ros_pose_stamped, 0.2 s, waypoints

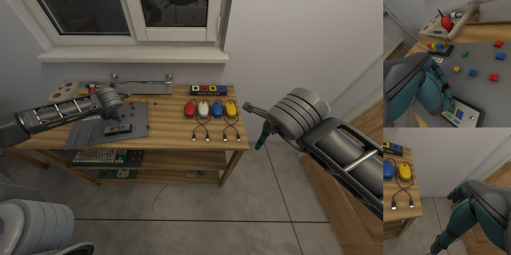R 578 39 236, 0 0 -100, 100 0 0, 96, tips 15 -12 123, 21 106 124, 4 106 125, -13 107 122. L 320 663 57, 1 0 -100, 21 -98 1, 5, tips 18 -32 106, 18 -60 108, 6 -45 63, -10 -42 56. Camera 216 49 625, 46 40 -80, 66 -76 0
right_pose: {position: {x: 0.5781, y: 0.0394, z: 0.2361}, orientation: {x: -0.707, y: -0.707, z: 0.000, w: 0.000}}
right_gripper: {position: 0.0960}
right_thumb: {thumb_x: 0.0149, thumb_y: -0.0120, thumb_z: 0.1231}
right_index: {index_x: 0.0211, index_y: 0.1056, index_z: 0.1242}
right_middle: {middle_x: 0.0039, middle_y: 0.1063, middle_z: 0.1253}
right_ring: {ring_x: -0.0125, ring_y: 0.1067, ring_z: 0.1216}
left_pose: {position: {x: 0.3203, y: 0.6633, z: 0.0570}, orientation: {x: 0.994, y: 0.106, z: 0.004, w: 0.003}}
left_gripper: {position: 0.0053}
left_thumb: {thumb_x: 0.0178, thumb_y: -0.0322, thumb_z: 0.1062}
left_index: {index_x: 0.0179, index_y: -0.0603, index_z: 0.1083}
left_middle: {middle_x: 0.0063, middle_y: -0.0445, middle_z: 0.0626}
left_ring: {ring_x: -0.0100, ring_y: -0.0425, ring_z: 0.0563}

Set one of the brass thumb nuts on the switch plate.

right_pose: {position: {x: 0.5781, y: 0.0395, z: 0.2360}, orientation: {x: -0.707, y: -0.707, z: 0.000, w: 0.000}}
left_pose: {position: {x: 0.2816, y: 0.6707, z: 0.0556}, orientation: {x: 0.955, y: 0.298, z: 0.002, w: 0.005}}
left_gripper: {position: 0.0000}
left_thumb: {thumb_x: 0.0177, thumb_y: -0.0366, thumb_z: 0.1037}
left_index: {index_x: 0.0191, index_y: -0.0534, index_z: 0.1053}
left_middle: {middle_x: 0.0063, middle_y: -0.0446, middle_z: 0.0625}
left_ring: {ring_x: -0.0100, ring_y: -0.0425, ring_z: 0.0562}
